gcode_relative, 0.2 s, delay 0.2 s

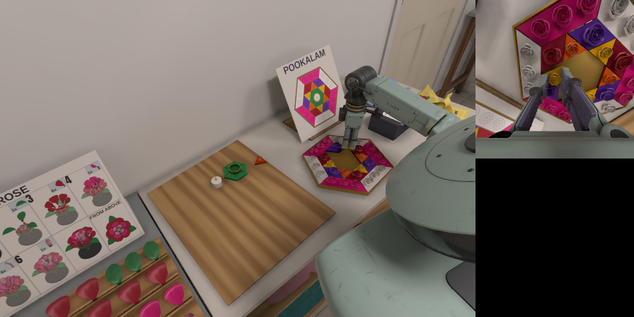R 646 -304 57, 0 0 -100, -78 63 0, 21. Base. Camera 66 314 761, 69 -23 -68, -41 -90 -12

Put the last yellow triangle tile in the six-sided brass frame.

G91 G1 X-0.1 Y-0.2 Z-4.0 A0.0 B0.0 C0.0 S0.0
